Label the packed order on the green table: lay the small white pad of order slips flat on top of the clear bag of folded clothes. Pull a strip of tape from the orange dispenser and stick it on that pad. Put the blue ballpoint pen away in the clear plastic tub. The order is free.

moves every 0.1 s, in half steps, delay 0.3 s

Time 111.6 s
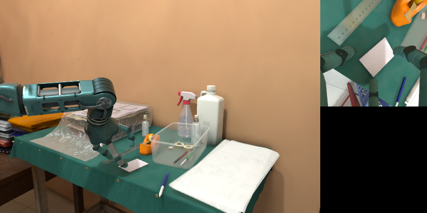C512 R468578422539584539591473469075t500454652i540523653m460523653e400518372

R544504518502496496500
R550506519502496496500
R544510518502496498500
R533514512
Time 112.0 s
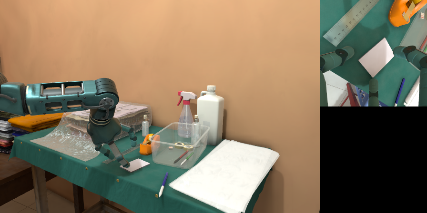C512 R471578423539583539591472469075t500454652i540523653m460523653e403518373

R517516506
R508516503
R500512500
hold
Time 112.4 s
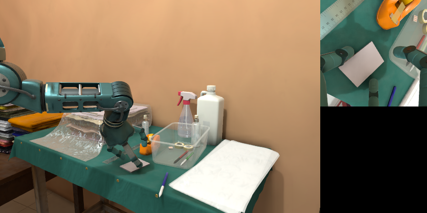C512 R480580427539582541591472471075t500454652i540523653m460523653e412515376

hold
R500502500t500505500i495497500m505497500
R498504498t500511500i490494500m510494500
Rt500512500i489494500m511494500
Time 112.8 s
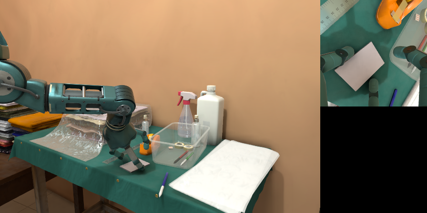C512 R481582427539582541591471471075t500454652i540523653m460523653e414515377

R498502498i493496500m507496500
R498502498t500505499i493496498m507496498
Rt500509497i488493495m513492495
R496504498t500513496i485491494m518490493
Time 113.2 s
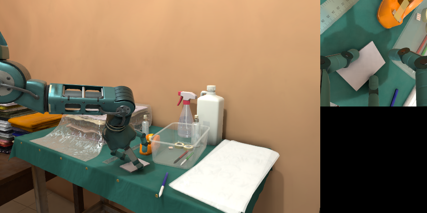C512 R481583427539582541591471471054t500465652i530518653m469518653e414515376

R496504498500500500500i489494496
Ri495497498
hold
hold
